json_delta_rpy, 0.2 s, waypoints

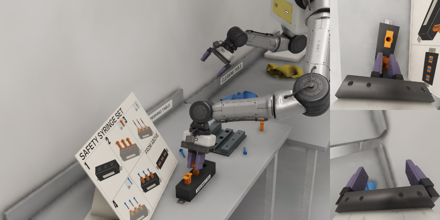R 314 -238 151, 67 0 -74, 58 -62 52, 94. L 507 456 81, 21 29 -94, 79 -61 -1, 15. Base. Camera 682 1614 837, -7 -90 -43, -99 10 -5

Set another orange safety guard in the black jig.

{"left": {"position": {"x": 0.0, "y": 0.0, "z": -6.0}, "rotation": {"roll": 0.0, "pitch": -0.1, "yaw": 0.0}, "grip": 0.11}}
